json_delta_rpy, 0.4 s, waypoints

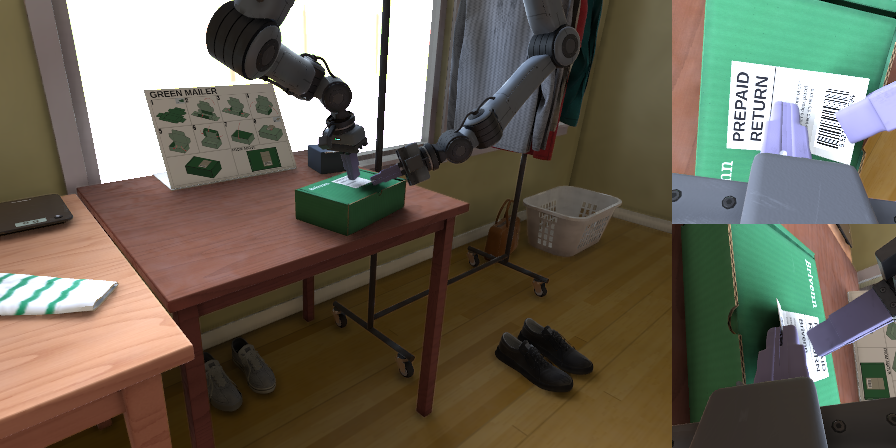R 156 34 94, 57 73 -38, 50 7 86, 0. L 217 51 101, -3 -31 -95, -99 -10 7, 0. Base. Camera -540 869 429, 65 -65 -39, -70 -71 1

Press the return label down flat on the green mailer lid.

{"right": {"position": {"x": -0.3, "y": 0.2, "z": 0.4}, "rotation": {"roll": 0.0, "pitch": -0.1, "yaw": 0.0}}, "left": {"position": {"x": 0.1, "y": 0.6, "z": -13.0}, "rotation": {"roll": -0.1, "pitch": -0.1, "yaw": 0.1}}, "base": {"forward": -0.1, "left": 0.0, "turn_left": 0.0}}
